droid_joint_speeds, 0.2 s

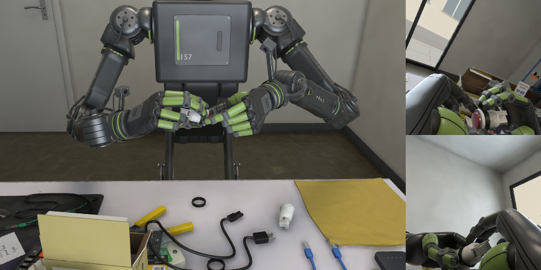R joints 28 24 -23 96 -53 42 136, 496 -19 241, 0 97 -22, 55 18 82, 32, tips 15 23 125, 24 71 125, 6 70 126, -10 40 66, -21 39 60. L joints 36 35 -38 118 46 -37 82, 496 2 238, 8 -95 -30, -99 -4 -12, 15, tips 17 -26 124, 15 -66 125, 7 -45 63, -10 -43 56, -22 -42 51. Torso joints 355. Camera 1144 -31 499, -91 3 -42, 3 100 1

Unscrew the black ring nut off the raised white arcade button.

[0.08, -0.22, 0.19, -0.34, 0.18, 0.62, -0.75, 0.75, 0.001, 0.032, -0.005, 0.000, -0.009, 0.000, 0.000, -0.012, -0.005, 0.000, 0.000, 0.000, 0.000, 0.000, 0.000, 0.32, 0.06, -0.09, -0.14, 0.62, -0.39, 0.11, 1.00, 0.000, 0.000, 0.000, 0.000, 0.000, 0.000, 0.000, 0.000, 0.000, 0.000, 0.000, 0.000, 0.000, 0.000, 0.000, 0.000]
